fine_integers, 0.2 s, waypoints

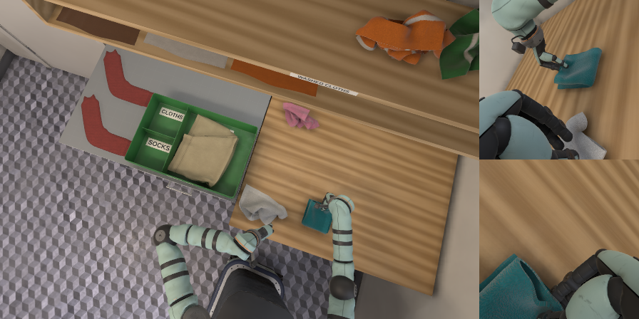R 651 -93 812, -45 -2 -89, 89 3 -45, 4, tips 13 25 105, 17 42 105, 4 40 106. L 446 119 922, 0 0 -100, -81 58 0, 9, tips 12 -29 104, 17 -50 105, 3 -50 105. Base. Camera 457 229 2073, 19 8 -98, 39 -92 0
65077,-9326,81161,-19366,-19955,4769,377,1275,2482,10528,1737,4233,10547,382,4007,10582,44568,11871,92200,14322,-27939,38,887,1236,-2883,10425,1733,-5038,10547,339,-5022,10536,0,0,0

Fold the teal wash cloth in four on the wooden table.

65050,-9340,81181,-19366,-19953,4770,1869,1274,2385,10427,1791,5508,10522,308,5497,10517,44565,11842,92204,14442,-27877,-62,891,1240,-2874,10502,1730,-5044,10546,341,-5021,10562,-21,-2,-3
